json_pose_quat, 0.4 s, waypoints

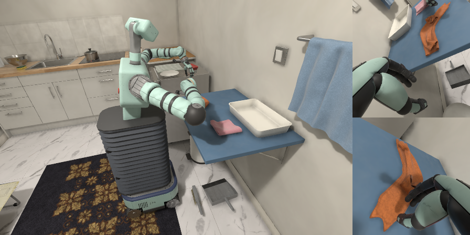R 388 -119 900, 0 1 -100, 74 67 1, 24, tips 13 21 104, 18 57 106, 4 58 105. L 475 302 963, 2 -3 -100, -47 88 -3, 34, tips 13 -16 104, 18 -63 105, 3 -63 106. Base. Camera 69 -1074 1436, 17 84 -52, 97 -23 -7
{"right": {"position": [0.388, -0.119, 0.900], "rotation": [0.000, -0.408, -0.913, -0.003], "gripper": 0.024, "thumb": [0.013, 0.021, 0.104], "index": [0.018, 0.057, 0.106], "middle": [0.004, 0.058, 0.105]}, "left": {"position": [0.475, 0.302, 0.963], "rotation": [0.006, -0.243, 0.970, -0.015], "gripper": 0.034, "thumb": [0.013, -0.016, 0.104], "index": [0.018, -0.063, 0.105], "middle": [0.003, -0.063, 0.106]}, "base": [0.000, 0.000, 0.000]}

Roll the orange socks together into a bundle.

{"right": {"position": [0.380, -0.115, 0.862], "gripper": 0.025, "index": [0.017, 0.058, 0.106], "middle": [0.003, 0.058, 0.106]}, "left": {"index": [0.018, -0.063, 0.106], "middle": [0.003, -0.063, 0.105]}}
